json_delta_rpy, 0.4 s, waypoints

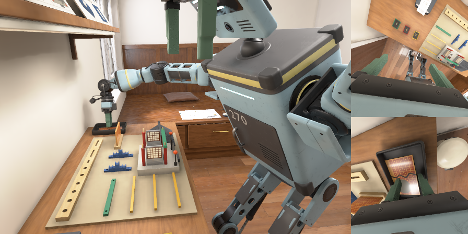R 516 -628 33, 6 25 -97, -24 -94 -25, 45. L 438 229 460, 0 0 -100, 0 -100 0, 110. Base. Camera 592 573 478, -34 -88 -34, -93 37 -2

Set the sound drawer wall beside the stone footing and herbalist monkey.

{"right": {"position": {"x": -0.7, "y": 2.4, "z": 22.1}, "rotation": {"roll": -0.4, "pitch": -0.2, "yaw": 2.4}, "grip": 0.19}, "left": {"position": {"x": 0.2, "y": -0.1, "z": -0.1}}, "base": {"forward": -0.1, "left": -0.1, "turn_left": 0.0}}
